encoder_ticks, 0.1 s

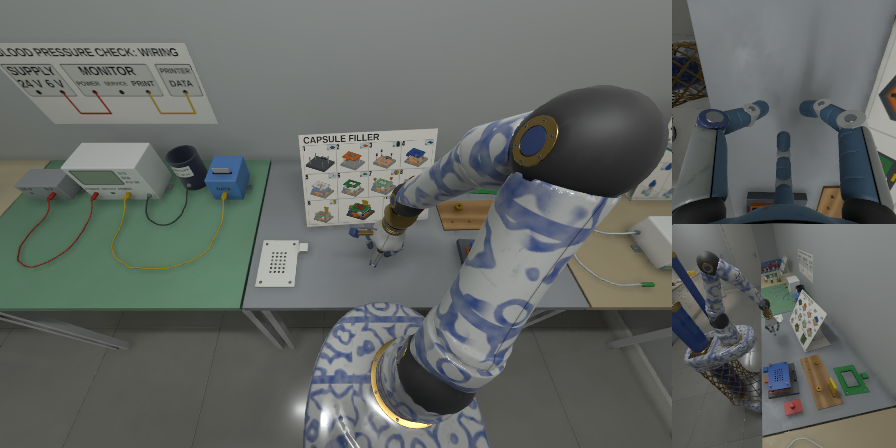R joints 31 20 34 137 -9 24 35, 376 32 83, 4 13 -99, 90 -44 -2, 41, tips 0 -29 146, 25 15 146, -25 14 146. Torso joints 587. Base. Head 0 55. Camera 12 151 750, 57 0 -82, 0 -100 0
2401,2276,2433,3612,1945,2316,2449,41,0,-29,146,25,15,146,-25,14,146,587,0,0,2048,2047,2674

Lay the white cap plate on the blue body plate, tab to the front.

2272,2341,2414,3546,1968,2318,2561,41,0,-28,146,25,14,146,-26,15,147,587,0,0,2048,2047,2674
